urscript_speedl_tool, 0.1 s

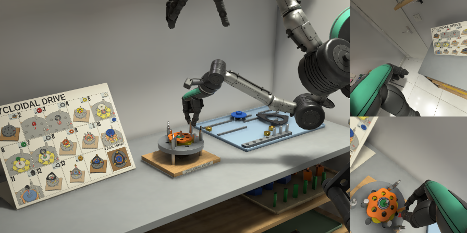R 55 636 1731, -1 100 1, -60 -1 80, 1, tips 16 35 124, 16 57 125, 7 45 63, -10 42 56, -22 42 51. L 52 207 1199, 0 100 -1, 100 0 3, 96, tips 15 12 123, 21 -106 124, 4 -106 125, -13 -107 122, -28 -104 102. Base. Camera 1572, 0 34 94, 100 0 0

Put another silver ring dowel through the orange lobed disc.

speedl(in_tool([-0.003, -0.003, 0.018, 0.00, 0.00, 0.00]), a=5) # right
rq_move(255) # right
set_thumb([0.000, 0.000, 0.000]) # right
set_index([0.000, 0.000, 0.000]) # right
set_middle([0.000, 0.000, 0.000]) # right
set_ring([0.000, 0.000, 0.000]) # right
set_little([0.000, 0.000, 0.000]) # right
speedl(in_tool([0.000, 0.000, 0.000, 0.00, 0.00, 0.00]), a=5) # left
rq_move(0) # left
set_thumb([0.000, 0.000, 0.000]) # left
set_index([0.000, 0.000, 0.000]) # left
set_middle([0.000, 0.000, 0.000]) # left
set_ring([0.000, 0.000, 0.000]) # left
set_little([0.000, 0.000, 0.000]) # left
set_base([0.000, 0.000, 0.00])
